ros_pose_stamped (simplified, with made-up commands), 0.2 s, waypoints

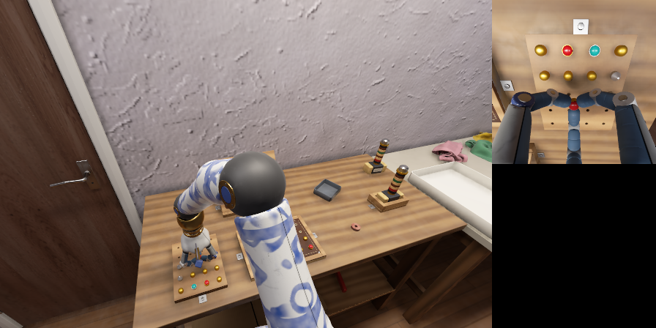R 470 138 51, 0 0 -100, 51 86 0, 11, tips 0 -13 131, 12 6 131, -12 7 131. Base. Camera 24 123 729, 78 -26 -57, -32 -95 0
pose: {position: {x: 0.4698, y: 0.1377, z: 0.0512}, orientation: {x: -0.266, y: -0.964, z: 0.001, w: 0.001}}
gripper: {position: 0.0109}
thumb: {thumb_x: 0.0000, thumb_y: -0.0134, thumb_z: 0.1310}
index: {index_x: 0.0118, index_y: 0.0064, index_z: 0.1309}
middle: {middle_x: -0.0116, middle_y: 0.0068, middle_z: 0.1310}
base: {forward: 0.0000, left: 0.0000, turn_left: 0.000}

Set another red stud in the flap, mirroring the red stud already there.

pose: {position: {x: 0.4530, y: 0.0880, z: 0.0528}, orientation: {x: -0.268, y: -0.963, z: 0.006, w: 0.001}}
gripper: {position: 0.0000}
thumb: {thumb_x: 0.0000, thumb_y: -0.0061, thumb_z: 0.1262}
index: {index_x: 0.0011, index_y: 0.0007, index_z: 0.1232}
middle: {middle_x: -0.0008, middle_y: 0.0005, middle_z: 0.1232}
base: {forward: 0.0001, left: -0.0002, turn_left: 0.000}
